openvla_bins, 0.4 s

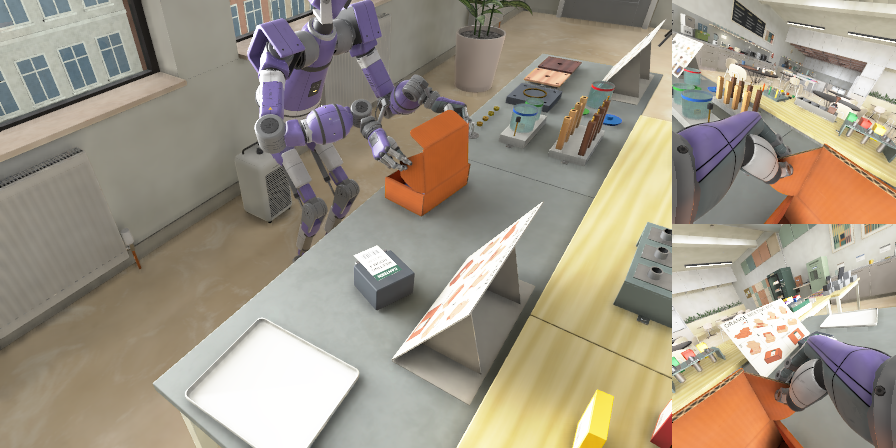R 212 -183 1408, 78 61 14, -27 54 -80, 0, tips 14 38 124, 26 50 126, 4 51 125, -10 42 56. L 425 -317 1563, 25 94 -24, -97 24 -10, 0, tips 15 -41 124, 24 -52 126, 5 -54 125, -10 -43 56. Base. Camera 925, -3 -78 -62

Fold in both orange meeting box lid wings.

130 121 162 99 156 113 0 129 128 128 127 125 127 128 129 129 128 129 127 99 141 139 97 138 99 0 128 128 128 128 129 127 128 127 128 128 128 128 128 128 128
